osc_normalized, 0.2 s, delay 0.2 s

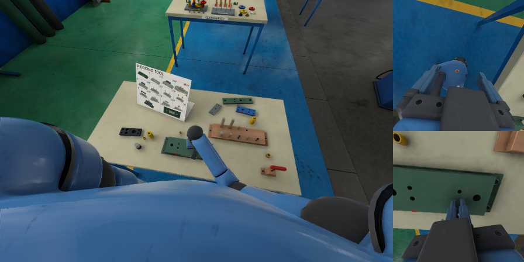R 373 63 54, 1 0 -100, 27 -96 0, 8. L 27 531 78, 0 0 -100, 100 2 0, 94. Base. Camera 90 9 832, 47 8 -88, 16 -99 0

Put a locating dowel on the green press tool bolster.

[0.000, 0.005, -0.017, 0.000, 0.000, 0.000, 1.00, 0.000, 0.000, 0.000, 0.000, 0.000, 0.000, -1.00, 0.000, 0.000, 0.000]
